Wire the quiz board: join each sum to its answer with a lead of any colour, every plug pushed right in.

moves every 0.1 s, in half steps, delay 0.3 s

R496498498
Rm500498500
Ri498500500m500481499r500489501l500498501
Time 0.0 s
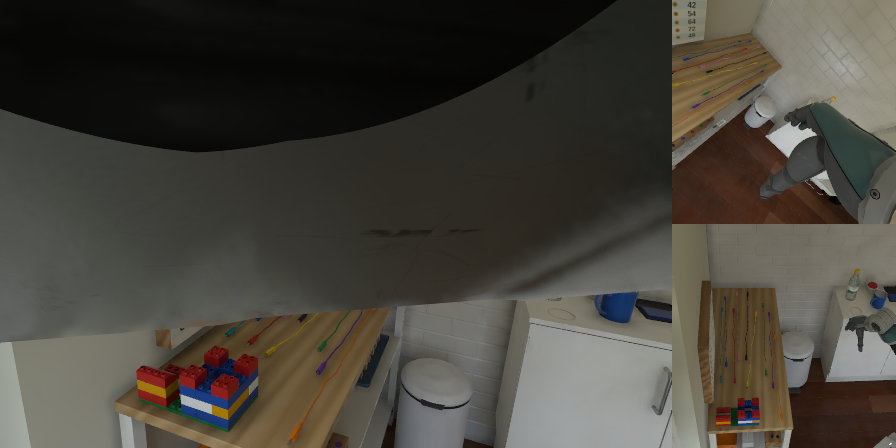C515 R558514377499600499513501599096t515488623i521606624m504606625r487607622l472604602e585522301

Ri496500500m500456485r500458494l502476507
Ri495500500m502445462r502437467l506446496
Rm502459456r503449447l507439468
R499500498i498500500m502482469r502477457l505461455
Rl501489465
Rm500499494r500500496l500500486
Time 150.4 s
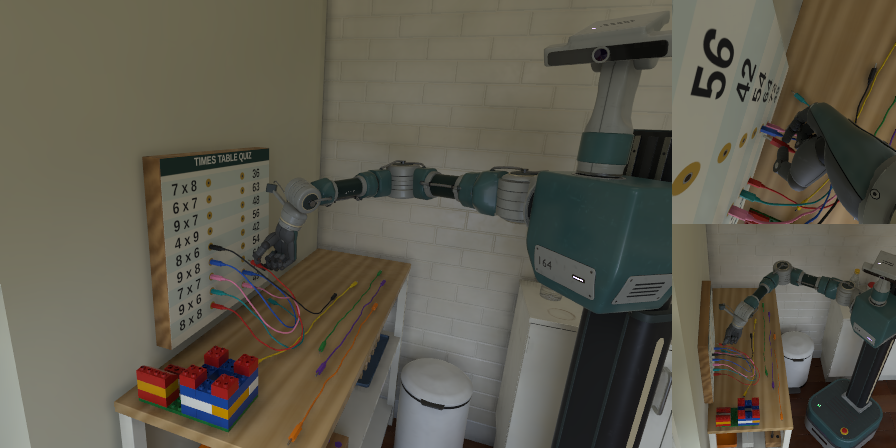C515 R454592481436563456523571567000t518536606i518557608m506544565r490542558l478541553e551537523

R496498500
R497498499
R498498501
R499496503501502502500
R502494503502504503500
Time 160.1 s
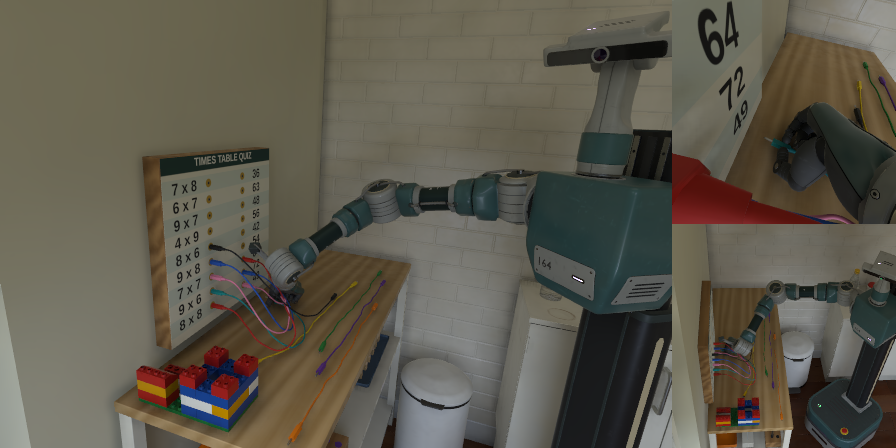C515 R464625501460589521546500589000t518535606i519556607m507544571r490541563l478540557e536548505

R544408453463494515500t501506497i501494497m500500497r500500497l500500498
R527402447459494517500m500500497l500501498
R506404448456492517500t500507497i501493496m500500497r500501497l500501498e540468537
R482410450456492517500m500501498l500501498
R457420458457492518500m500501498l500501498
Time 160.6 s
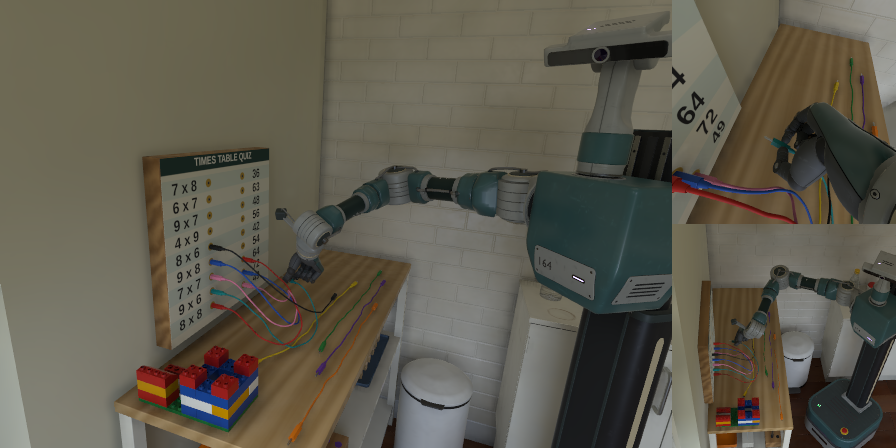C515 R476604492451587501541522588000t518535606i519556608m507544567r490541560l479540554e548539520

R438436470461494516500t501506497i501494496r500501499
R431466485469494514500
R434494499477496512500t501507497r499501499
R450512509486498508500r499501499
R467516510493498504500
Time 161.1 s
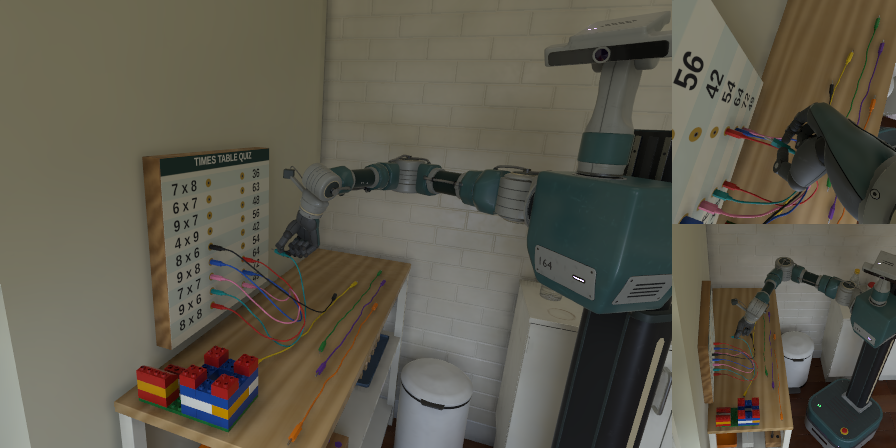C515 R468581479439572467530560574000t518535606i519556608m507545563r490542557l478542551e554533525

R484510507
R497502502498500501500t500505498i501494497
Rt500503499i501496498
Rt500502499i500497498m500500501r500500501l501500501
R502500499i501497498m500500502r500500502l501499501
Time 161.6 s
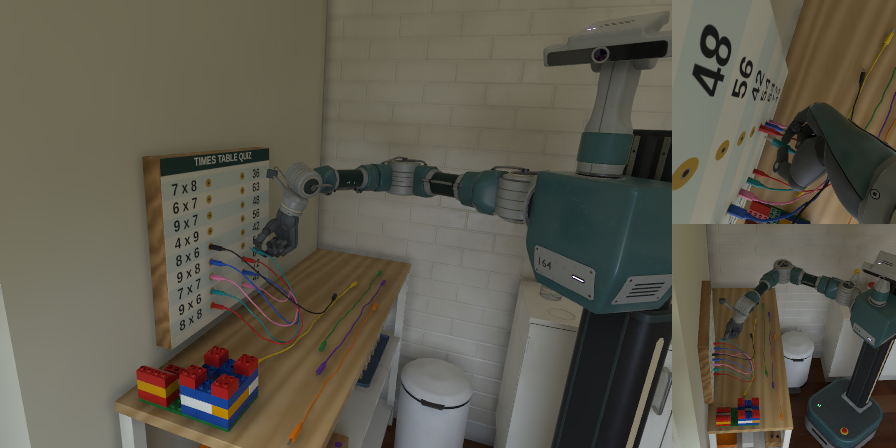C515 R455583480436563457524570567000t518535606i519556608m507545563r490543556l478542551e551535523

R495498503501498502500l501499502
R488498507502496503500m500500502
R488496507
R490498503
R494498501
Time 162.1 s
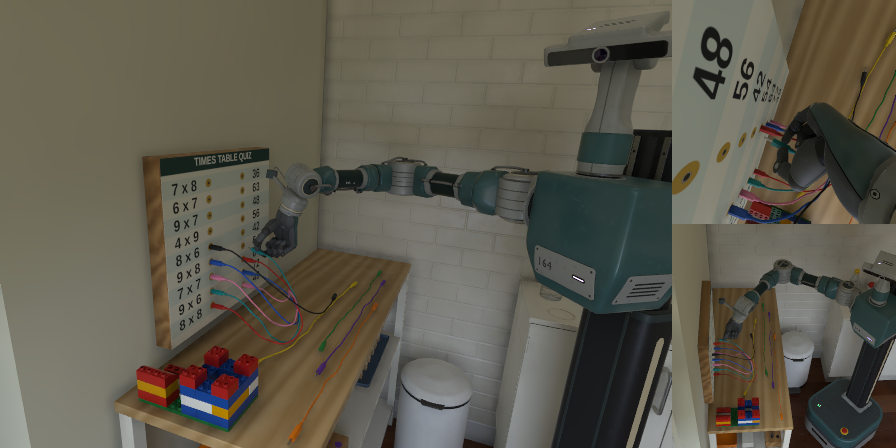C515 R454583480436563456524571567000t518535606i519556608m507545565r490542557l479541552e551535523

R496498500
R498498501
R500498500
R500496500501502502500
R501494502500504504500
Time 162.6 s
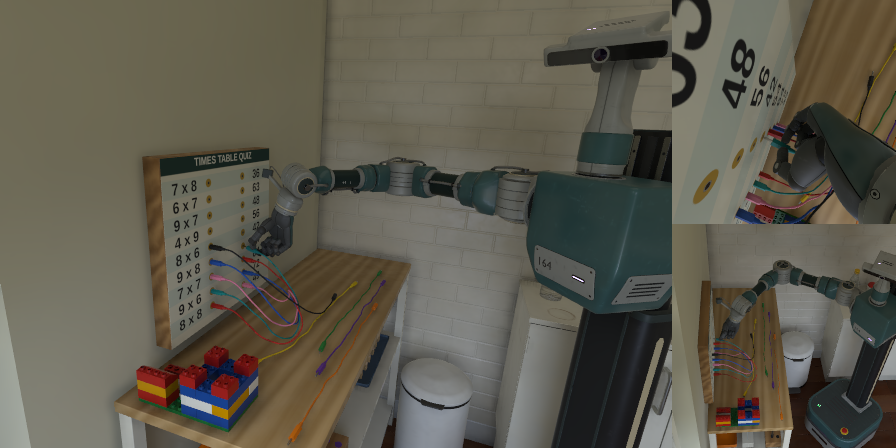C515 R451583482436563456522570567000t518535606i519556608m507545566r490543558l479541553e550535522

R502494503500506504500
R500494504502506503500
R500494504502506503500t501503499r500499501
R502494503502504503500t502504498r500499500
Rt502505498i501495497m500500499r500500499l500500499
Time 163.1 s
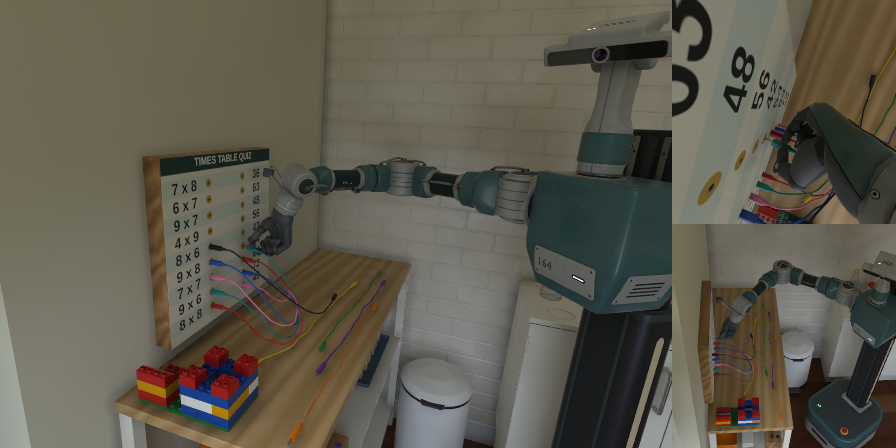C515 R451582483433561457522571567001t517535606i519556608m507545566r490543558l479541553e550535523

Rt501504498i500496498m500500498r500501498
Rt501503498i500497498m500500499r500501499
hold
R502498499m500500501r500500501l501500501
Rt501506498i501495498m500500502
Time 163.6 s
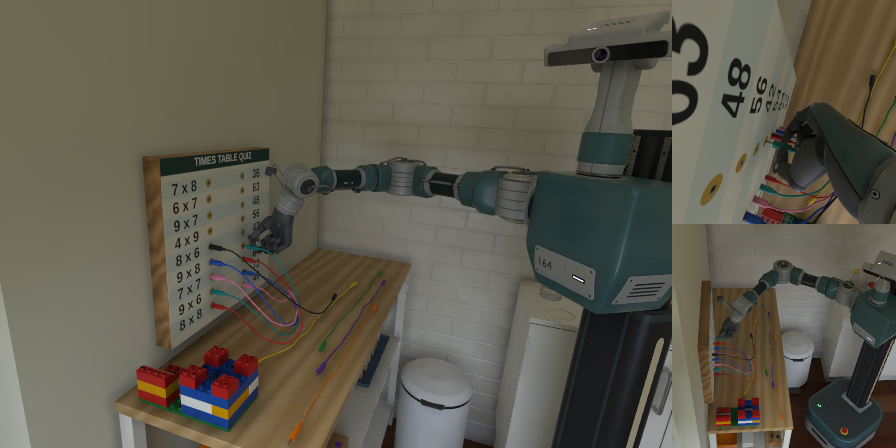C515 R451581484431561460523570567001t518534606i519556608m507545565r490542558l478541552e551535523

R500498500t502509496i502492496m500500501
R497498499t501512494i502489494m500500499r500500499
R496498500i502489493l500501499
R492498502t502515492i502486492m500500498
R489498502t503517490i503484490r500501498l500501499
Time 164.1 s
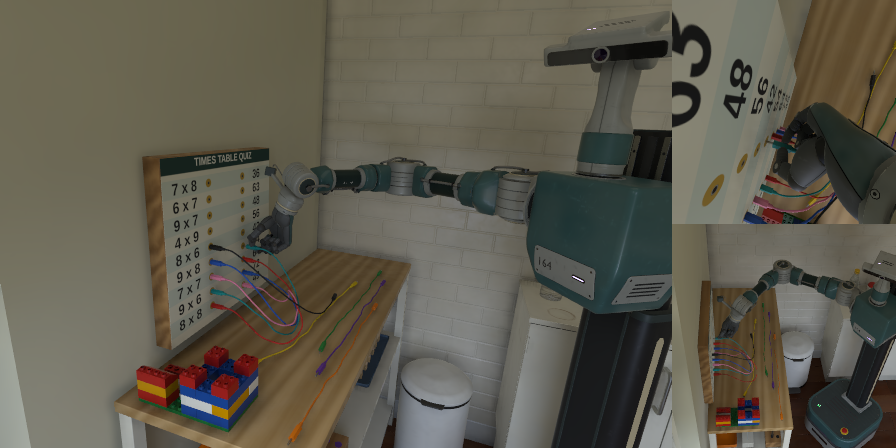C515 R450581484431561460523570567001t518535607i519556608m507544566r490542558l479541553e551535523

R489498502t504520488i504482488l500500499
R486496504t504522486i503480486
R486496504t505524483i504479484m500501499
R486498504t506525482i505478484
R488498503
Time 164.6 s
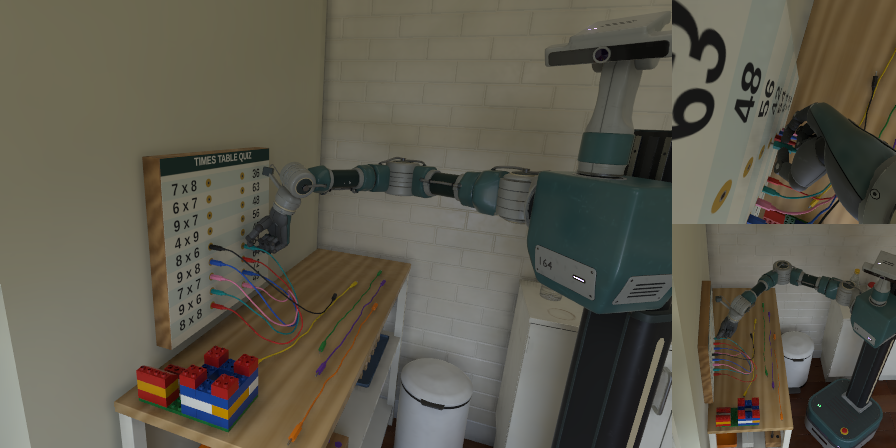C515 R449581485431561460523570567001t516535607i519556608m507545564r490543556l478542551e549535522

hold
hold
R497498499
R503498498
R505498497
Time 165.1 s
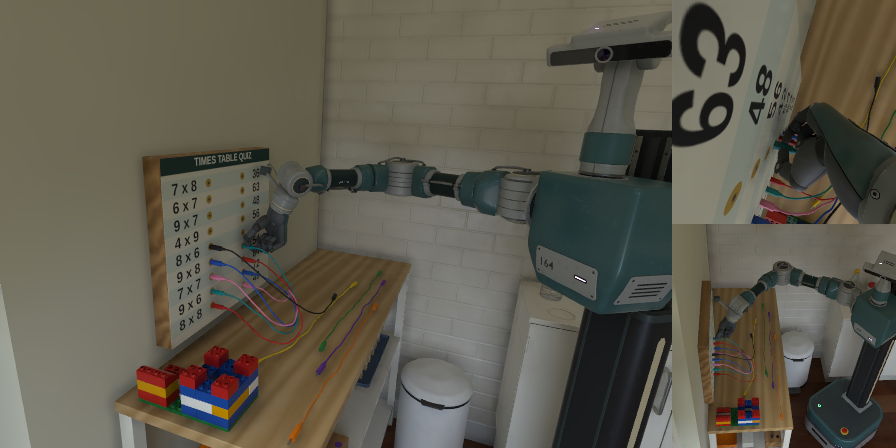C515 R447581485431561460523570567001t516535607i519556608m507545563r490543556l478542551e548535521

Rt505520487i504483489
R504498495t502508496i501494497
Rt500499500i500501500
hold
Rt500498500i500502500
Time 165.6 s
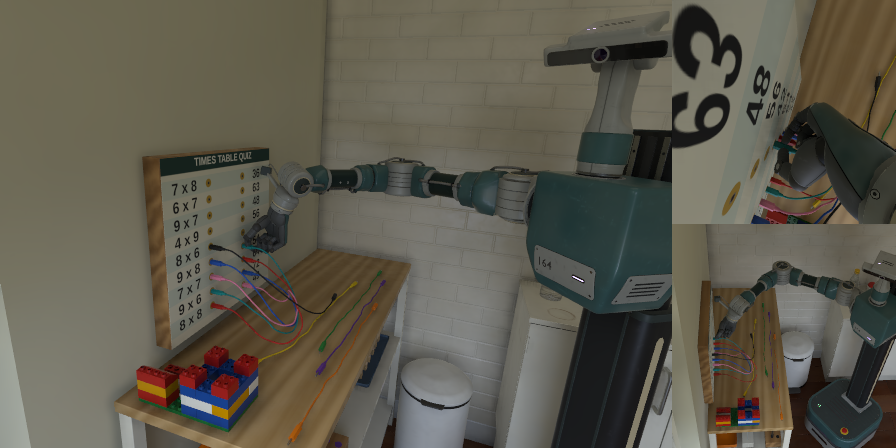C515 R448581485431561460523570567001t516535607i519556608m507545563r490543556l478542551e549535521

Rt500497500i500503500
Rt500494500i499507500m500499502r500499501l500499501
Rt501495500i499508500m500499505r500500503l500500503
Rt501498499i499505500m500499506r500499505l500499503
Rm500500506r500497505l501498506
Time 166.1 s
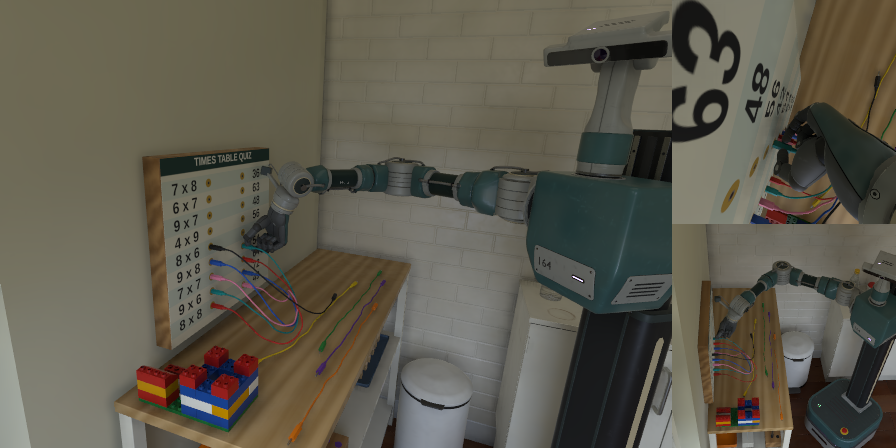C515 R448581485431561460523570567003t516533607i519557608m507545563r490543556l478542551e549535521

Rm500500506r500498505
Rm500499505r500499504l500500503
Rr500500503l500500502
Rr500500502
hold
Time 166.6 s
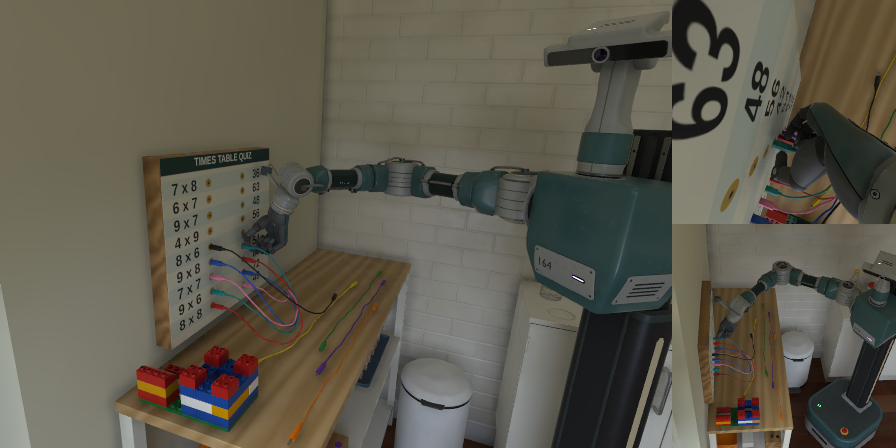C515 R448581484431561460523570567011t517529606i518565608m507544571r490540562l479539557e549535521

R504496500r500500501
R513488506
R525480511499504498500
R553476508499516491500
R578478502500530484500
R584498513500538477500
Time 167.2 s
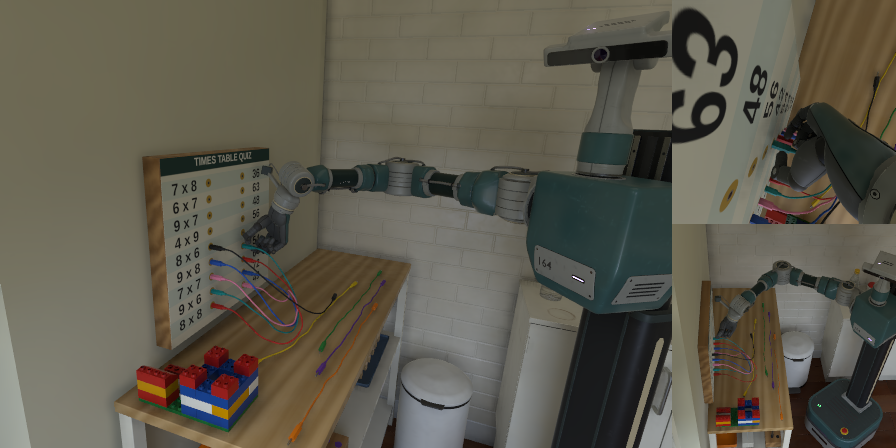C515 R449580485431561460523570567010t517529606i518565608m507543574r490540566l478539559e550535522

R580520529500544472500
R577538543500546469500
R574544549501546471500e517500513
R572544550500546472500e517500513
R572544550500546472500e517504513
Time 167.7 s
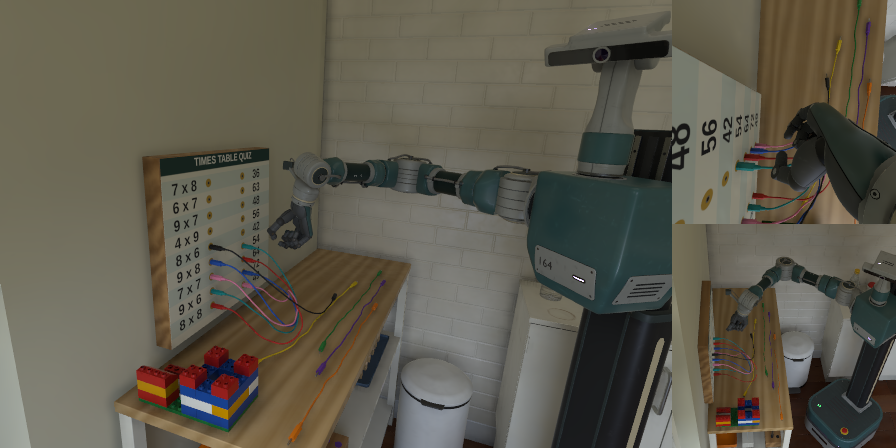C515 R467579490433571479551565557010t517529606i518565608m507543574r490540566l478539559e555534526

R572544550501544471500
R570542551501544471500
R571544553500546472500
R571544553500546472500
R570544551500546472500
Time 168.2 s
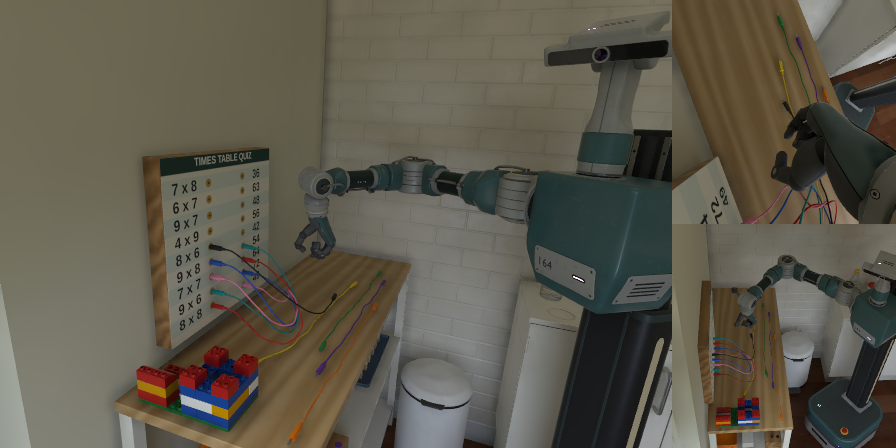C515 R487592505450587504584547528010t517529606i518565608m507543574r490540566l478539559e560535530

R568544552500544472500
R568544552500544472500
R566546552500544472500
R551552539501542474500
R534556526501536478500
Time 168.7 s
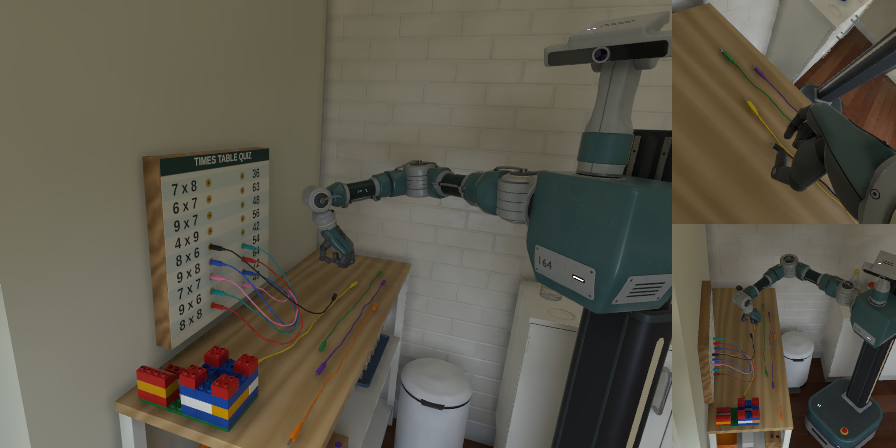C515 R506604520480596519597523489010t517529606i518565608m507543574r490540566l478539559e566537533

R516550511500526484500
R504536502501518490500
R502518499501508495500
hold
hold
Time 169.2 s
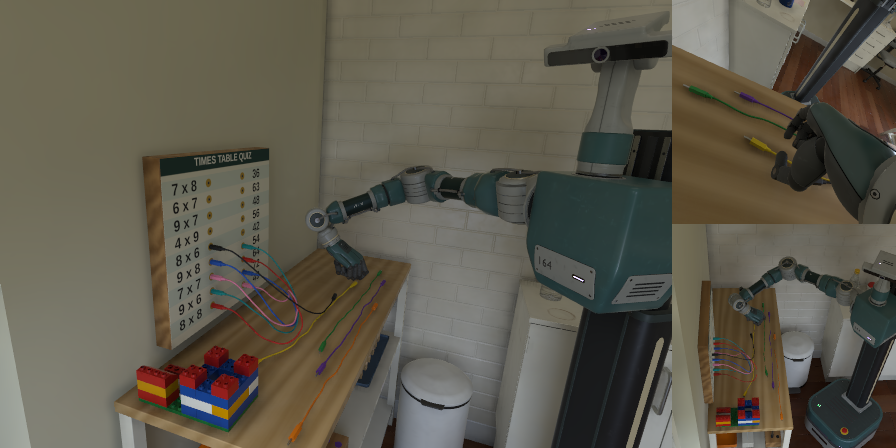C515 R519618530508597521589502455010t517529606i518565608m507543574r490540566l478539559e564541532

R502498499
R504500502
R514510520
R524518537
R521520532
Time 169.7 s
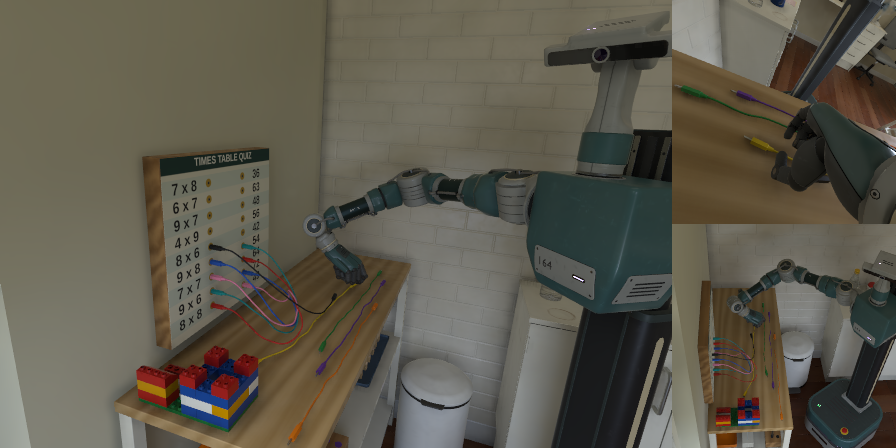C515 R519621530512597522588500452010t517529606i518565608m507543574r490540566l478539559e562542531

R511518514
R504518502
R502516499
R502510499
hold
